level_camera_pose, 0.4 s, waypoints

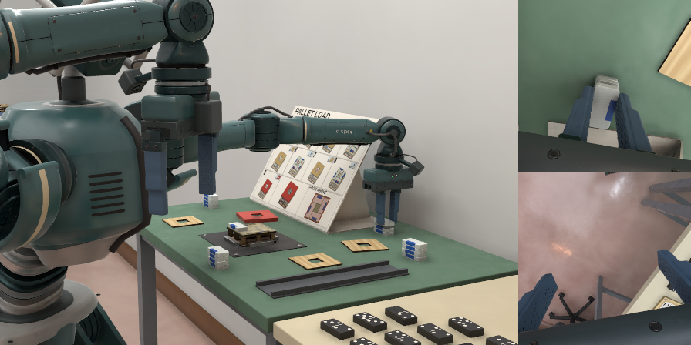R -90 184 858, 0 100 0, 39 0 92, 110. L 301 418 1669, 0 100 0, -92 0 -40, 25. Base. Camera 456, 0 18 98, 100 0 0
R477546465500600500539500592110 L575604667500600500408500460025 B500500500

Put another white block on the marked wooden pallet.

L565599664500600500402500479016
